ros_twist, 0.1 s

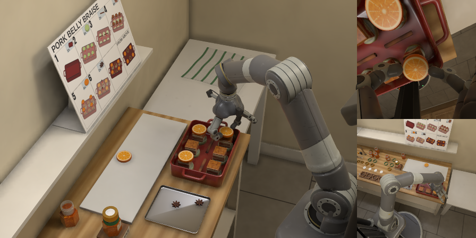R 550 -164 83, -1 -3 -100, -20 -98 4, 47, tips 0 -38 160, 30 117 163, 0 32 160, -30 118 162. Base. Camera -219 1076 1376, 48 -59 -65, -78 -62 -1

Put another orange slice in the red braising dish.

twist: {linear: {x: -0.003, y: 0.002, z: -0.053}, angular: {x: 0.00, y: 0.00, z: -0.04}}
gripper: {position: 0.032}
thumb: {thumb_x: 0.000, thumb_y: 0.000, thumb_z: 0.000}
index: {index_x: 0.000, index_y: 0.000, index_z: 0.000}
middle: {middle_x: 0.000, middle_y: 0.000, middle_z: 0.000}
ring: {ring_x: 0.000, ring_y: 0.000, ring_z: 0.000}
cmd_vel: {linear: {x: 0.000, y: 0.000}, angular: {z: 0.00}}
